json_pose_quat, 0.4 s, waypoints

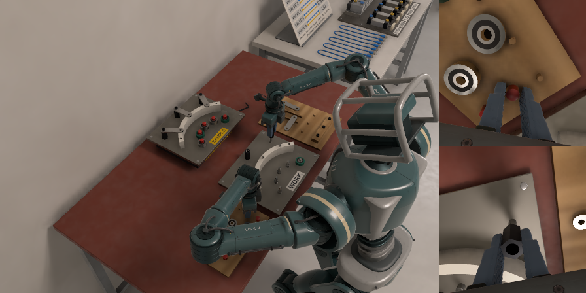R 500 -114 64, 0 0 -100, 21 -98 0, 22. L 325 215 16, 0 0 -100, 78 -63 0, 19. Base. Camera -215 813 1239, 51 -45 -74, -69 -72 -3
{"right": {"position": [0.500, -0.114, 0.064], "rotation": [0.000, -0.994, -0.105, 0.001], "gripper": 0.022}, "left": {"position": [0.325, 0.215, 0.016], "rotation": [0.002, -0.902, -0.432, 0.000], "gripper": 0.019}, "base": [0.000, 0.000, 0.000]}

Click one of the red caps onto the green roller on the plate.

{"right": {"position": [0.500, -0.114, 0.060], "gripper": 0.000}, "left": {"position": [0.324, 0.214, 0.017], "rotation": [0.003, -0.902, -0.432, -0.002], "gripper": 0.000}, "base": [0.000, 0.000, -0.001]}
